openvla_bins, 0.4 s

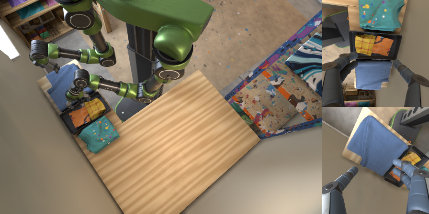R -684 -239 1204, -2 31 95, 97 23 -6, 79, tips 0 -49 145, 12 48 147, -12 48 147. L -479 -26 1153, -14 34 93, -78 53 -31, 80, tips 0 49 146, 12 -47 147, -12 -48 147. Base. Camera 1399, 7 -30 -95

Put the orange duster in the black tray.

130 122 110 128 128 128 162 128 128 128 128 128 128 128 128 128 130 122 110 128 128 128 162 128 128 128 128 128 128 128 128 128 128 128 128
